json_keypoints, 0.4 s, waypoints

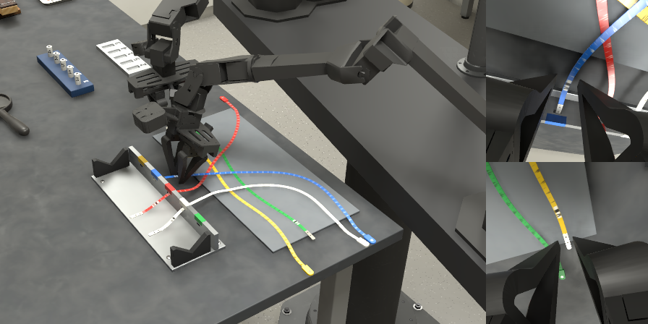R 469 -92 36, 0 0 -100, 99 16 0, 16. L 510 70 19, 30 6 -95, -20 98 0, 25. Camera 842 1137 859, -32 -74 -59, -92 39 1
{"right": {"points": [469.4, -92.1, 155.9, 451.0, -95.3, 36.0, 486.9, -89.6, 35.9]}, "left": {"points": [473.9, 62.1, 133.5, 505.8, 92.0, 19.5, 514.8, 47.5, 19.4]}}

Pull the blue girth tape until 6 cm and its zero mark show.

{"right": {"points": [469.3, -92.1, 156.0, 450.9, -95.3, 36.1, 486.9, -89.6, 35.9]}, "left": {"points": [473.9, 62.2, 133.4, 507.6, 82.9, 19.3, 513.0, 56.4, 19.3]}}
